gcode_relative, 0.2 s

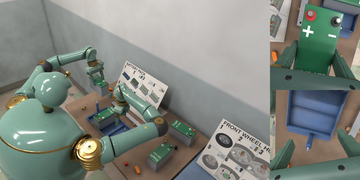R 455 -123 928, -7 3 -100, 98 20 -7, 88. L 603 176 991, -8 -33 -94, -97 26 -1, 65. Base. Camera -185 -624 1800, 66 42 -62, 55 -84 2

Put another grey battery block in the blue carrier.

T1 G91 G1 X-1.8 Y-20.8 Z0.4 A-0.6 B-1.1 C-8.0 S88.0
T2 G91 G1 X-9.1 Y-11.5 Z3.2 A-0.3 B0.2 C-8.3 S54.6
